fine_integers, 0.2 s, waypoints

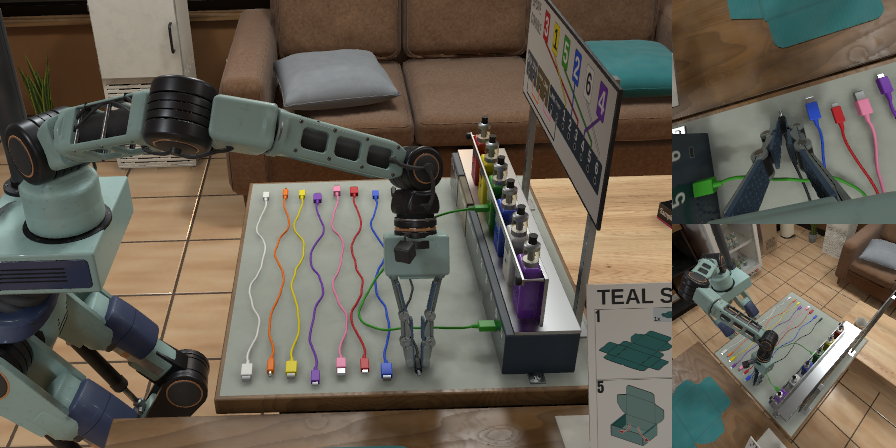R 615 -255 803, 0 -43 -90, -100 1 0, 10. Base. Camera 507 -1218 1623, -1 85 -52, 100 -1 -3
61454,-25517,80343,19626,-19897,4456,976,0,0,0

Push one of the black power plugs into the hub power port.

60823,-25559,82043,19692,-19840,4363,587,-57,37,-2
